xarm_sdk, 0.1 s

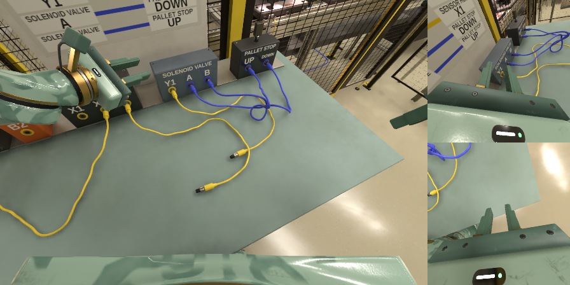R 385 -384 184, 26 8 -96, 26 -97 -1, 28. L 528 174 200, 80 -50 -32, -59 -61 -52, 28. Base. Head 0 57. Camera 159 0 453, 54 0 -84, 0 -100 0
right.set_servo_cartesian([385.4, -384.0, 184.0, -179.5, -15.5, 14.7])
right.set_gripper_position(214)
left.set_servo_cartesian([528.0, 174.4, 199.9, -121.2, -52.2, -96.3])
left.set_gripper_position(214)
base.move(0.0, 0.0, 0.0)
head.move(-0.1, 57.1)

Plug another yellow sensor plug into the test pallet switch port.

right.set_servo_cartesian([385.3, -384.2, 183.9, -179.5, -15.5, 14.7])
left.set_servo_cartesian([497.0, 84.9, 237.6, -103.8, -45.2, -133.6])
head.move(-0.1, 57.0)
